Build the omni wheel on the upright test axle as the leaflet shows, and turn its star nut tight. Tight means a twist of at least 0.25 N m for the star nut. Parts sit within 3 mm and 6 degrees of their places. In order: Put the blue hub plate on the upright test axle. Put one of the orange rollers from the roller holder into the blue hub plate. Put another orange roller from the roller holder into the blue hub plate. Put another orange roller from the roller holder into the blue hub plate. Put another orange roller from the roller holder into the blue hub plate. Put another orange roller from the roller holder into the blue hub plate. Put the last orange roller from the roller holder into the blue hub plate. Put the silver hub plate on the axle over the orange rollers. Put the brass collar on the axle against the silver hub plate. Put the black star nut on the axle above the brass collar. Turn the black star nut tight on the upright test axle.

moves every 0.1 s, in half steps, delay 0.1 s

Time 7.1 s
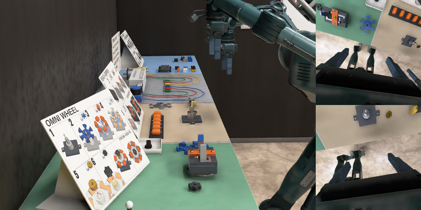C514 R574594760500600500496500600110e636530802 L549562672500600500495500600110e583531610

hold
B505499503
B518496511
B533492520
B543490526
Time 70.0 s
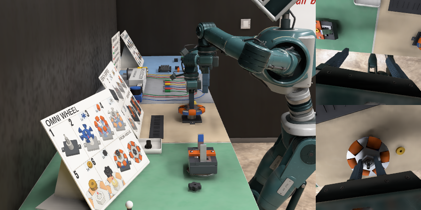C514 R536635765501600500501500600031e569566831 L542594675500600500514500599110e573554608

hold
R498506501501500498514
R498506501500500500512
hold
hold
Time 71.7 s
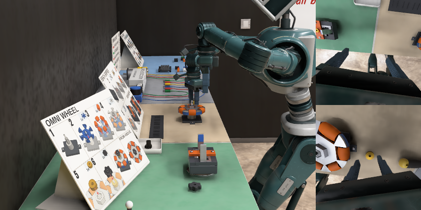C514 R540641794501600499464501593050e588569849 L542594675500600500514500599110e573554608

hold
R499524504
R500548508
R500554508
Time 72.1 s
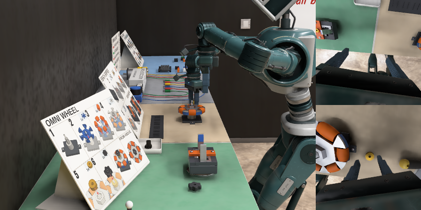C514 R540644794501600499464501593050e588572849 L542594675500600500514500599110e573554608

R499538502499500502469
R500522500
Re497498497
hold
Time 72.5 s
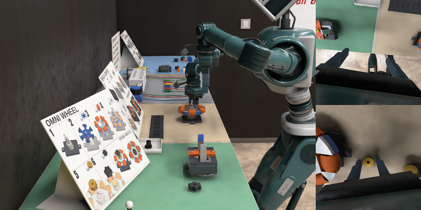C514 R540650795500600500464500593033e588573849 L542594675500600500514500599110e573554608

hold
hold
R503496497
R502464492
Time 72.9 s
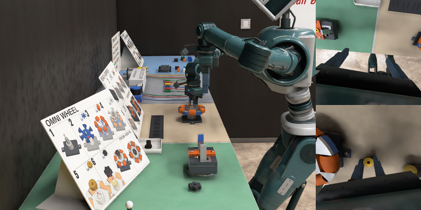C514 R540650795500600500464500593028e588573849 L542594675500600500514500599110e573554608

R497424487
R492390467
R491382442e467446475
R485402409
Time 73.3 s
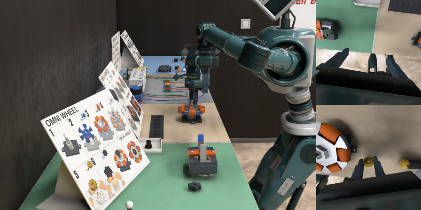C514 R539634790500600499464501593028e585565847 L542594675500600500514500599110e573554608

R483434386
R483478390
R487510414
R493518455
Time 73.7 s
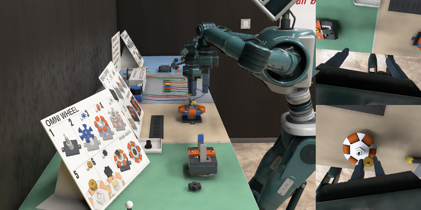C514 R536623769501600500464500593028e571562833 L542594675500600500514500599110e573554608

hold
hold
hold
R498502499
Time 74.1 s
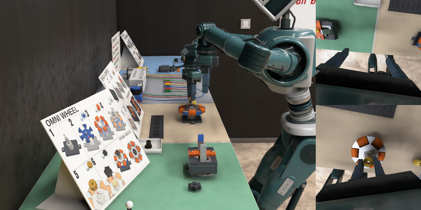C514 R536625765500600499464501593028e570562832 L542594675500600500514500599110e573554608

R496504499
R498512499
R500518500
R500524500
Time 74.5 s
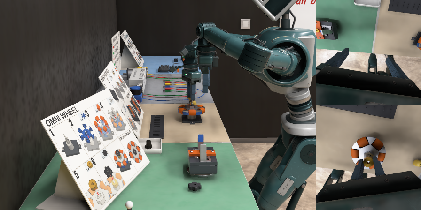C514 R535626765501600499464501593028e570564832 L542594675500600500514500599110e573554608

R500524500e497502495
R500524500e497502495
R500520500e497508497
R500512500
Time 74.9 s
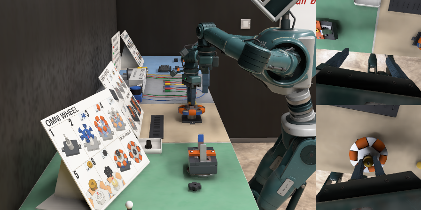C514 R535631765501600500464501593028e569565831 L542594675500600500514500599110e573554608

R500506500
hold
hold
R500502500500500500516 L494502467500486500460
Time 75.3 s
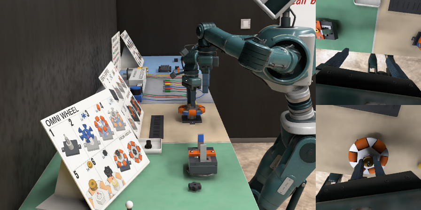C514 R535632765500600500464501593028e569565831 L542594675500600500514500599110e573553608

R499496502 L489508433500472500460
R502464507 L485512399499460502460
R508430519 L482514381498452501460
R528430557 L482514373498448501500
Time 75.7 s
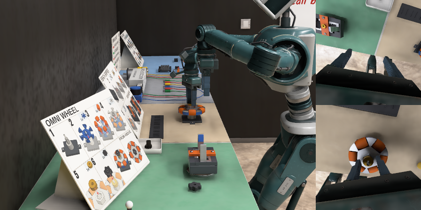C514 R536628766500600500464501593044e571562833 L539596660499600500493500600084e585559600

R548450600 L481516369498448501500
R558470625e604488592 L480514373498448501500
R562476634e623494590 L480514371498446501500
R563478630e630504578 L480516371498448501500
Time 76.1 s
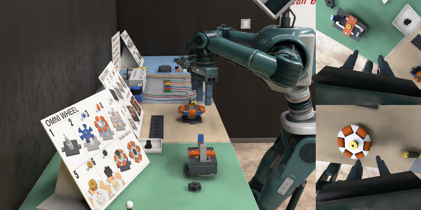C514 R545618787500600499464501593044e591559851 L536599633499600499456501590058e599565596

R563478630e635510562 L480518371498448501500
R563480630e640512549 L480522373498446501500
R564480633 L479530375498444501500
R555482614 L482534394498450501500
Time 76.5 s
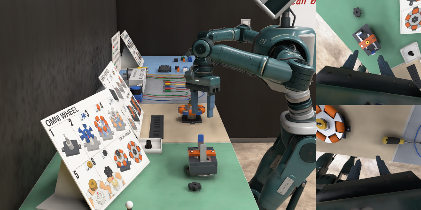C514 R558613814500600499464501593044e620562862 L532603606500600498425501566058e604567595

R544486590 L485536415498456499500
R527492555 L485540432498460499500
R509498521 L486542445499464502500
L487548453499464502500
